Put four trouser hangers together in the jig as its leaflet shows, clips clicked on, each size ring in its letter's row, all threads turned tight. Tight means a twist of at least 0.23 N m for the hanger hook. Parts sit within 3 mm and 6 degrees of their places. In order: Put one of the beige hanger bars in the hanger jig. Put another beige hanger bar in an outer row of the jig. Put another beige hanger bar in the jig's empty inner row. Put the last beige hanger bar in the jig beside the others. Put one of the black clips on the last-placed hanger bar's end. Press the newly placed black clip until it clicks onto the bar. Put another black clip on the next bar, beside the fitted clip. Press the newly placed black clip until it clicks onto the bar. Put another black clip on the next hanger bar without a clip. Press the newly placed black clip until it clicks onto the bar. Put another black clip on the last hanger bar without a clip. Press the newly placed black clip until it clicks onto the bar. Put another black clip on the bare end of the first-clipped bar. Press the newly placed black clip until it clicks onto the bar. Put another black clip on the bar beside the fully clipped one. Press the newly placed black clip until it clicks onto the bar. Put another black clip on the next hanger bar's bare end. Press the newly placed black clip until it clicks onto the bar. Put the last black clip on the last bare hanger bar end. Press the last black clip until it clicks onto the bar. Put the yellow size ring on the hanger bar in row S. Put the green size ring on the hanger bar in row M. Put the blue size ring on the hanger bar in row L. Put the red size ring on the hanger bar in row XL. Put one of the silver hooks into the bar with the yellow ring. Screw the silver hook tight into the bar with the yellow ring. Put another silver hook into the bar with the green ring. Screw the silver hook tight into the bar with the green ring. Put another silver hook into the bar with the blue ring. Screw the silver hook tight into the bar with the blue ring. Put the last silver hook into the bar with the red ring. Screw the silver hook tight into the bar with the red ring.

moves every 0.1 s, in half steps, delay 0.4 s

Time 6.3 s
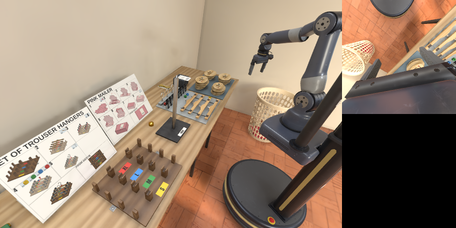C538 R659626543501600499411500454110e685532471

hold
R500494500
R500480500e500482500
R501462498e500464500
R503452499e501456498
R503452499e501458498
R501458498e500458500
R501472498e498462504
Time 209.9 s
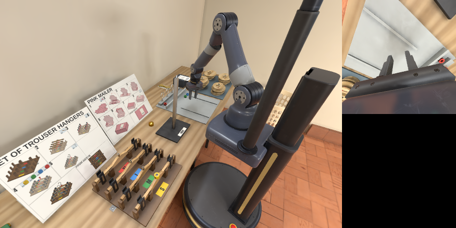C538 R547672530500600500408500460035e569542490

R476530594502510501500
R484532558
R493530527
R497516507
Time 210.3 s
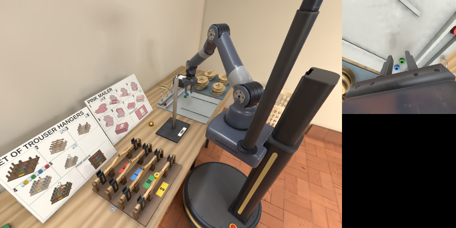C538 R541678556500600499405500469035e567558503

hold
hold
hold
hold
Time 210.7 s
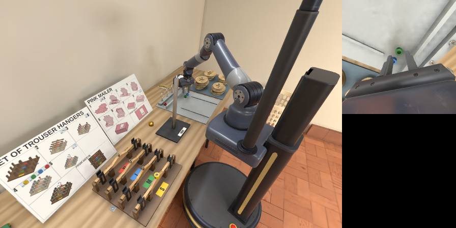C538 R539684564500600500404500471035e565567508

hold
R502498496
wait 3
R500508500500502500500
R502520501
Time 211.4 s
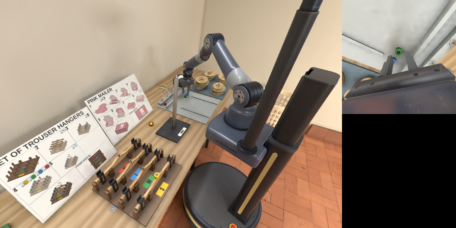C538 R539683564500600500404500471035e565567508

R502534501
R502540501
R502534501
R503524499
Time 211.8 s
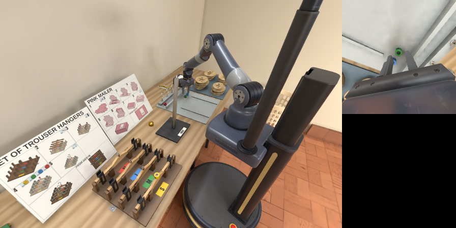C538 R539686564500600500404500472035e565569509

R503512499
R500504500
hold
R501498498
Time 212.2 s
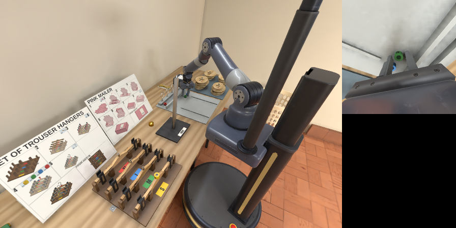C538 R539693564500600500404500472035e564574511

R501498498500502500465
hold
hold
hold
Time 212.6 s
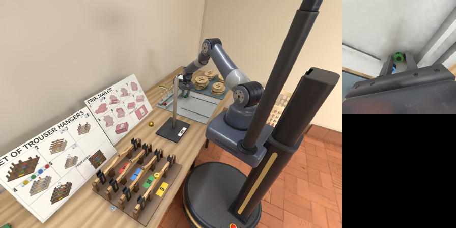C538 R539694565500600500404500472035e564574511

hold
hold
R501484498
R501464498
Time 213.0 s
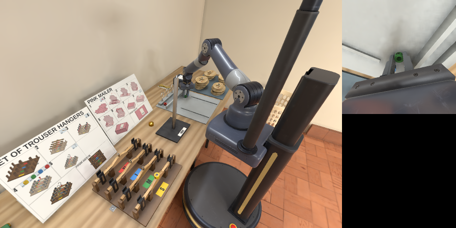C538 R539694565500600500404500473023e564575511

R492440492500498500500
R481424479500496500500
R454422455500494500500
R431432432500492500500
R419440418498488499500
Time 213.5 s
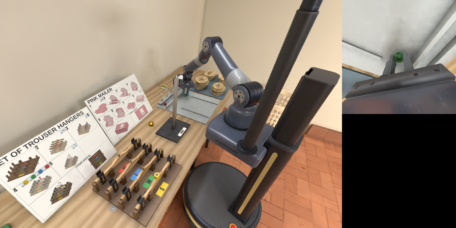C538 R538687564500600500404500472023e565569509

R419442414497488501500
R422448411499488502500
R422448407500488500500
R426452406498488499500
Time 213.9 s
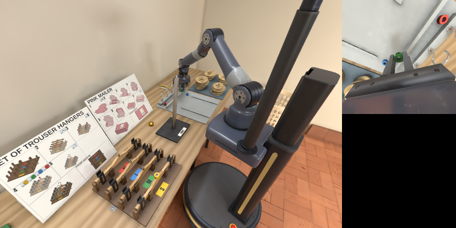C538 R525672551501600500406501466023e559557498

R427454405497488501500
R431458400499486502500
R434458394500486500500
R437460391500486500500
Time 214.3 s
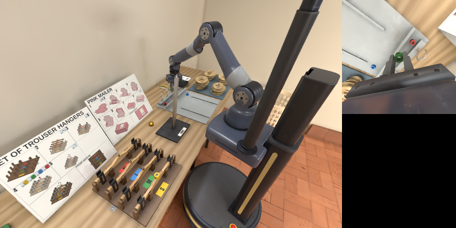C538 R508661531501600500409501458023e553548484

R440466390497486501500
R444470385497486501500
R448472385499486502500
R453476385500486500500
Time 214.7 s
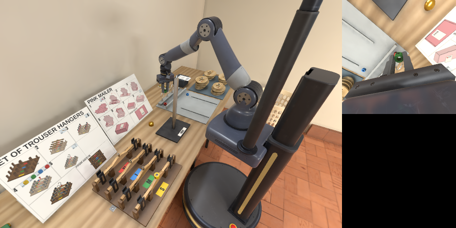C538 R496653512501600501413501450023e549543474

R457480380498486499500
R461486375497486501500
R467490378499486502500
R472492375500486500500
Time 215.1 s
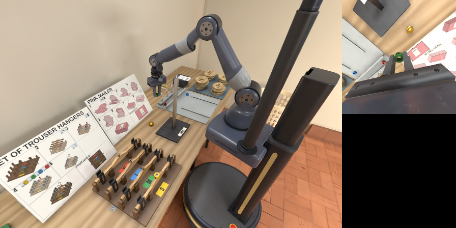C538 R482646484500600501420501440023e545538457

R478496376498486499500
R482502373497486501500
R486506373497486501500
R492510373499486502500
